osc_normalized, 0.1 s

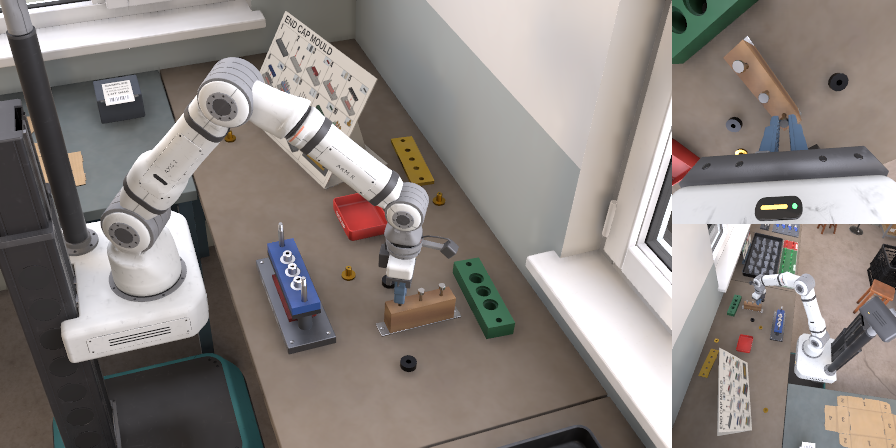R 531 -282 834, 0 1 -100, -49 -87 -1, 13. Base. Camera 69 -1370 2015, 22 73 -65, 96 -29 0

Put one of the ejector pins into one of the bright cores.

[0.001, 0.000, 0.009, 0.000, 0.000, 0.000, 1.00, 0.000, 0.000, 0.000]
